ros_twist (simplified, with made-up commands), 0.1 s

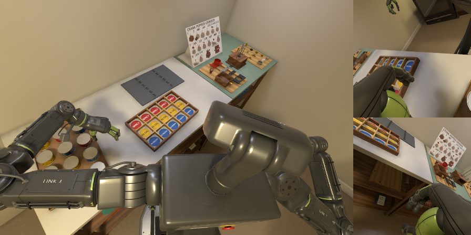R 275 -398 145, 7 5 -100, 92 38 9, 28, tips 15 25 124, 24 68 125, 6 69 125, -10 40 66, -22 39 59. L 315 385 130, -1 -6 -100, -6 100 -6, 82, tips 15 1 125, 24 -95 125, 6 -95 125, -10 -40 66, -22 -39 59. Base. Camera -90 165 851, 59 -14 -80, -7 -99 12

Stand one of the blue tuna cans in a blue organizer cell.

right_twist: {linear: {x: 0.000, y: 0.000, z: 0.000}, angular: {x: 0.00, y: 0.00, z: 0.00}}
right_gripper: {position: 0.028}
right_thumb: {thumb_x: 0.000, thumb_y: 0.000, thumb_z: 0.000}
right_index: {index_x: 0.000, index_y: 0.000, index_z: 0.000}
right_middle: {middle_x: 0.000, middle_y: 0.000, middle_z: 0.000}
right_ring: {ring_x: 0.000, ring_y: 0.000, ring_z: 0.000}
right_little: {little_x: 0.000, little_y: 0.000, little_z: 0.000}
left_twist: {linear: {x: -0.085, y: 0.190, z: -0.107}, angular: {x: 0.15, y: 0.05, z: -0.11}}
left_gripper: {position: 0.082}
left_thumb: {thumb_x: 0.000, thumb_y: 0.000, thumb_z: 0.000}
left_index: {index_x: 0.000, index_y: 0.000, index_z: 0.000}
left_middle: {middle_x: 0.000, middle_y: 0.000, middle_z: 0.000}
left_ring: {ring_x: 0.000, ring_y: 0.000, ring_z: 0.000}
left_little: {little_x: 0.000, little_y: 0.000, little_z: 0.000}
cmd_vel: {linear: {x: 0.000, y: 0.000}, angular: {z: 0.00}}
